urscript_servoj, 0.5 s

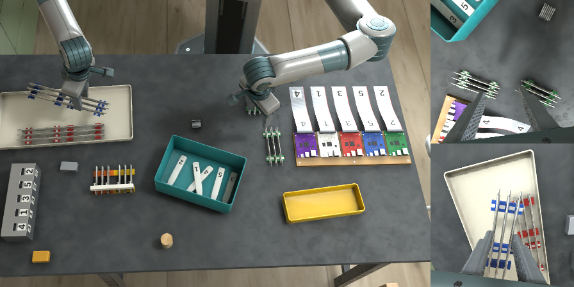R joints 111 44 -112 87 -82 90 -46, 663 -370 107, -1 -16 -99, 100 -7 0, 38. L joints 106 31 -98 94 -73 98 19, 601 176 130, -13 12 -99, -68 -73 0, 64. Torso joints 570. Base. Camera 1319 115 1349, -44 -4 -90, -20 98 6
servoj([1.9414, 0.7711, -1.9595, 1.5263, -1.4275, 1.5700, -0.8049]) # right
rq_move(180) # right
servoj([1.8470, 0.5335, -1.7164, 1.6328, -1.2799, 1.7129, 0.3301]) # left
rq_move(128) # left
set_torso([0.570])
set_base([0.000, 0.000, 0.0000])

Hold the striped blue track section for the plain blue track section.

servoj([1.9037, 0.8357, -1.9839, 1.5838, -1.5135, 1.4611, -1.1636]) # right
rq_move(199) # right
servoj([1.7948, 0.6836, -1.7936, 1.5657, -1.2488, 1.5758, 1.0240]) # left
set_base([0.000, 0.000, 0.0003])
